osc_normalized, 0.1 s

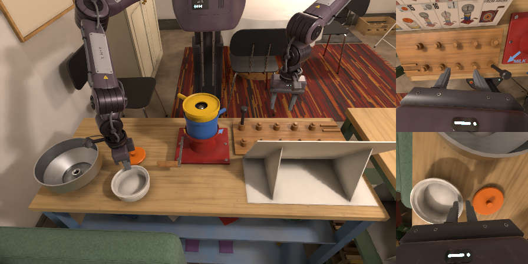R 579 -320 46, -1 0 -100, -95 -32 1, 17. L 412 260 160, 0 0 -100, -19 -98 0, 55. Base. Camera 1072 -38 691, -71 -2 -70, 1 100 -4

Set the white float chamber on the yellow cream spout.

[0.001, -0.001, -0.012, 0.000, 0.000, 0.000, 0.70, 0.000, 0.000, 0.000, 0.000, 0.000, 0.000, 0.01, 0.000, 0.000, 0.000]
